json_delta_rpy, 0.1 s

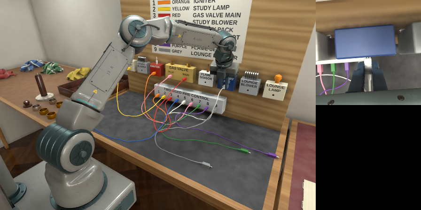R 721 -208 194, 38 0 -93, 0 -100 0, 12. Base. Camera -131 -440 528, 72 52 -46, 57 -82 -3

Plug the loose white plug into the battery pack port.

{"arm": {"position": {"x": 0.4, "y": 0.3, "z": 0.1}, "grip": 0.00}, "base": {"forward": -0.4, "left": 0.0, "turn_left": 0.0}}
